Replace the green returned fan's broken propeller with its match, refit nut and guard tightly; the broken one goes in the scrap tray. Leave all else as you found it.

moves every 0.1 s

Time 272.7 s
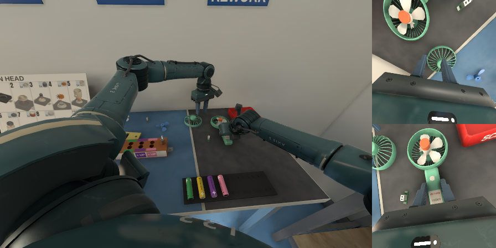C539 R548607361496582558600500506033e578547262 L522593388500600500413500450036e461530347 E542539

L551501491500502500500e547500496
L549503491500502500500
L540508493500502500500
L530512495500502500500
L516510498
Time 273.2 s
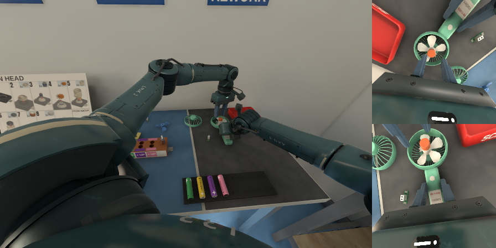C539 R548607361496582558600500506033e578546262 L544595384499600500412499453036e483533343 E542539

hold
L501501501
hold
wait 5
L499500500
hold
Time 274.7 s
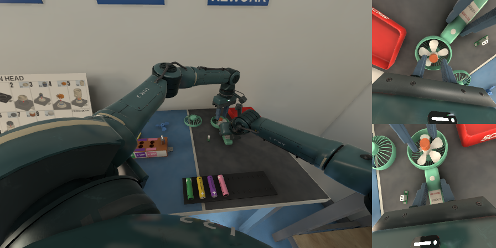C539 R549607361496582558600500506033e578547262 L545598384500600500411500453036e484534343 E542539

L501511500
L500507501
hold
L500501501
L500501500500500500464
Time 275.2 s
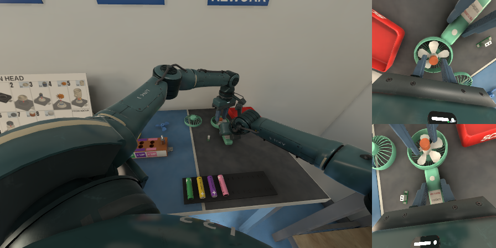C539 R549607361496582558600500506033e578547262 L546600383500600500411500453036e484535343 E542539

hold
hold
hold
hold
hold
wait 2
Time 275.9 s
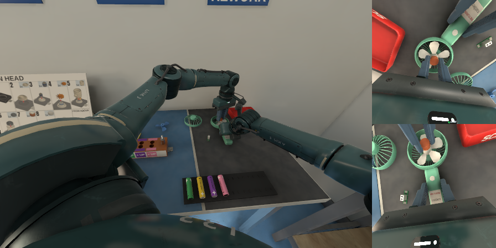C539 R548607361496582558600500507033e578547262 L546600383500600501411500453020e484535343 E542539

L500501500499479500500
L500501501500457500500e502496499
L500501501500447500500
L500501501500446500500
L500501501500446500500e501497499
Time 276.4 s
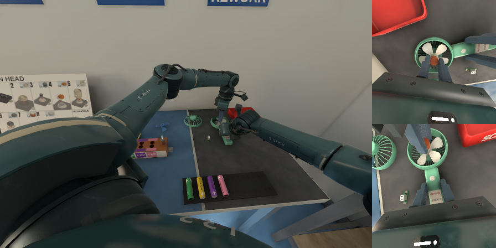C539 R549608361496582558600500507033e578547262 L546601384500600500469500405020e484535343 E542539

L500501500501446500500
L500500501501447500500
L500500501501446500500e500495499
L500500501501446500500
L500500501500446500500
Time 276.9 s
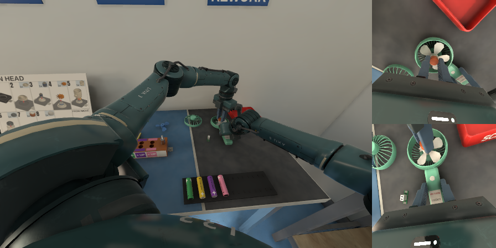C539 R548607361496582558600500507033e578547262 L546600384500600500561500421020e485533343 E542539

L500500501500446501500
L500500500501447501500e502496499
L500500500501447500500
L500500500501446500500e502493499
L500500501500446501500
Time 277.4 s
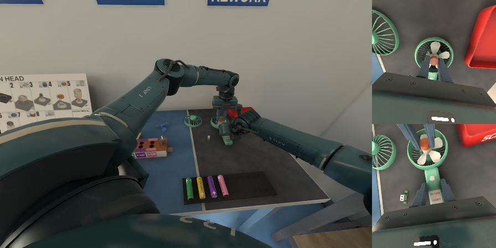C539 R549607361496582558600500507033e578547262 L546600383500600500600500505020e485531342 E542539

L500500501500446500500
L500500500500446500500
L500500500500446500500
L500500500501446500500
L500500501501446500500
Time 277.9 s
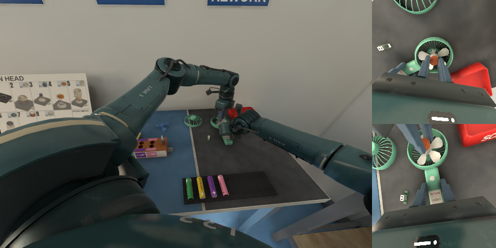C539 R548607361496582558600500507033e578547262 L546600383500600500553500585020e485531342 E542539

L500500501501446500500
L500500501501450500500e502496499
L500500501501468500500
hold
L500500501500498500500
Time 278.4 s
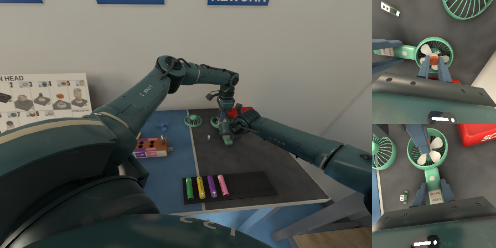C539 R548607361496582557600500507033e578546262 L546600383500600500498500600020e486530342 E542539

hold
hold
L500500501500500501511
hold
L500501500
hold
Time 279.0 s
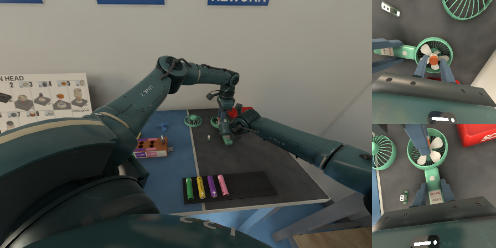C539 R549607361496582557600500507033e578547262 L546600384500600500498500600031e486530342 E542539

L500501500500504500500
L500501501500523500500
L500501501500544500500
L500502500499555500500e498502501
L500501500499557500500
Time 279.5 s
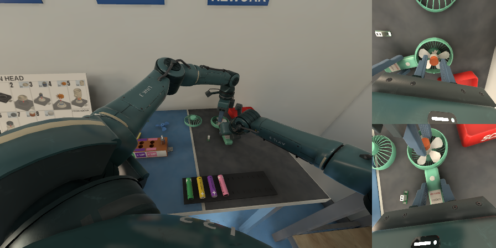C539 R549607361496582557600500507033e578547262 L546600383500600500547500588031e485531342 E542539

L500501501499557500500
L500501501499557500500
L500501501499557500500e499502500
L501501500499557500500
L501500500499557500500
